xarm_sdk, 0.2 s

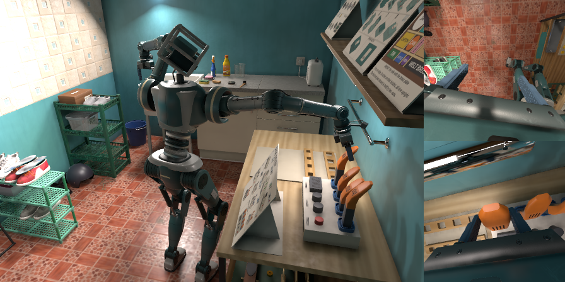R 152 -816 231, 9 -35 -93, -96 -26 0, 62. L 314 474 412, 0 0 -100, 0 -100 0, 110. Base. Camera -1168 -870 870, 78 46 -43, 49 -87 -3
right.set_servo_cartesian([151.9, -815.8, 231.3, 179.8, -21.0, -74.7])
right.set_gripper_position(478)
left.set_servo_cartesian([313.8, 474.4, 411.7, -179.9, 0.0, -0.1])
left.set_gripper_position(850)
base.move(0.0, 0.0, 0.0)

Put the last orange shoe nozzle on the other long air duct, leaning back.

right.set_servo_cartesian([152.0, -815.8, 233.9, 179.8, -21.0, -74.7])
right.set_gripper_position(527)
left.set_servo_cartesian([313.8, 474.4, 411.9, -179.9, 0.0, -0.1])
base.move(-0.1, 0.0, 0.0)
